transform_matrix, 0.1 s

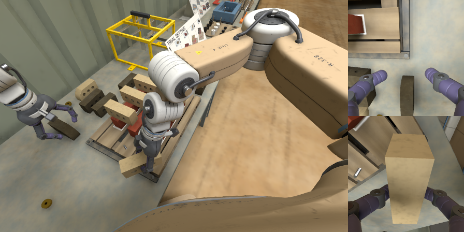R 281 24 154, -3 37 -93, -99 -11 -1, 33, tips 0 -24 145, 0 25 146. L 466 247 176, 7 -12 -99, -72 69 -13, 52, tips 0 35 146, 0 -34 146. Base. Camera 89 -21 612, 57 -19 -80, -31 -95 0
right matrix: 0.101 -0.994 -0.034 0.281 -0.923 -0.106 0.369 0.024 -0.371 -0.006 -0.929 0.154; gripper: 0.033; thumb: 0.000 -0.024 0.145; index: 0.000 0.025 0.146
left matrix: -0.694 -0.716 0.072 0.466 -0.719 0.685 -0.116 0.247 0.033 -0.132 -0.991 0.176; gripper: 0.052; thumb: 0.000 0.035 0.146; index: 0.000 -0.034 0.146
base: 0.000 0.000 0.000

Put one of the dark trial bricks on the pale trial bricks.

right matrix: -0.150 -0.987 0.065 0.320 -0.917 0.164 0.364 0.007 -0.370 -0.005 -0.929 0.179; gripper: 0.018; thumb: 0.000 0.007 0.130; index: 0.000 -0.018 0.123
left matrix: -0.688 -0.720 0.091 0.452 -0.725 0.686 -0.058 0.313 -0.020 -0.106 -0.994 0.168; gripper: 0.053; index: 0.000 -0.035 0.146
